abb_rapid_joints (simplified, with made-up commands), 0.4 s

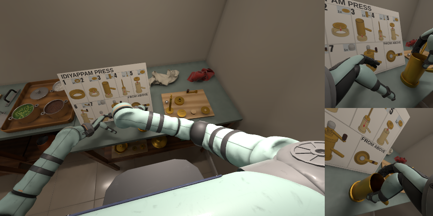R joints 40 1 -55 90 56 -149 156, 407 19 107, -1 0 -100, 81 -59 -1, 49, tips 13 8 104, 21 69 105, 6 70 105. L joints 7 39 -25 99 86 -41 28, 417 156 77, -8 -76 -64, -99 11 0, 81, tips 13 7 104, 20 -86 105, 5 -86 105. Torso joints 362. Base. Head -13 54. Camera 76 -14 662, 55 -13 -83, -22 -98 1
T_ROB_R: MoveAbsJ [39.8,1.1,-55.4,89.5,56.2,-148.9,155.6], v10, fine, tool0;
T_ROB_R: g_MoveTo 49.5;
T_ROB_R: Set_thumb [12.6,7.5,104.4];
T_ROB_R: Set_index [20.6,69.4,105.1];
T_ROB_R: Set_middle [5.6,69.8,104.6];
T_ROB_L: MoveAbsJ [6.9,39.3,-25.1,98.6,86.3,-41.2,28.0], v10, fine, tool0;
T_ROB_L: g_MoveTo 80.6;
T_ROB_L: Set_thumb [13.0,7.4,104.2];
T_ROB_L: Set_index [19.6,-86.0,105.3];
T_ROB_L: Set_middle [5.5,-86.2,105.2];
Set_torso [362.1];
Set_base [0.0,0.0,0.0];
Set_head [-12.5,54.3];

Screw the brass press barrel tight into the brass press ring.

T_ROB_R: MoveAbsJ [39.8,1.2,-55.8,89.0,55.9,-148.5,155.8], v10, fine, tool0;
T_ROB_R: g_MoveTo 36.5;
T_ROB_R: Set_thumb [13.1,7.7,104.3];
T_ROB_R: Set_index [20.6,69.6,105.2];
T_ROB_R: Set_middle [5.1,69.9,104.8];
T_ROB_L: MoveAbsJ [7.0,39.2,-25.1,98.6,86.4,-41.2,27.9], v10, fine, tool0;
T_ROB_L: Set_thumb [12.8,7.3,104.3];
T_ROB_L: Set_index [19.7,-86.0,105.3];
T_ROB_L: Set_middle [5.5,-85.7,105.2];
Set_base [0.1,0.0,0.0];
